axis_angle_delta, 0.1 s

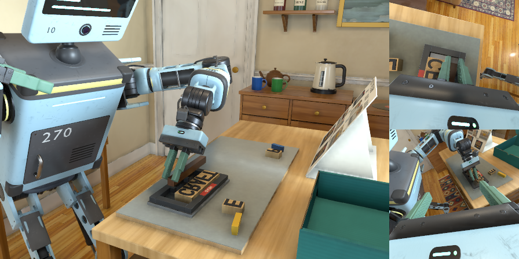R 415 -236 330, -1 91 -41, 100 -3 -9, 110. L 524 24 80, 13 -61 -78, -98 -22 1, 17. Base. Camera 1055 -506 426, -62 72 -29, 76 66 1

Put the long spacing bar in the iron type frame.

right position: 0.0 0.0 0.0
left position: 0.2 -0.7 0.0; rotation: -0.25 -0.97 0.00 0.5; gripper: 0.0
base: 0.0 0.0 0.0
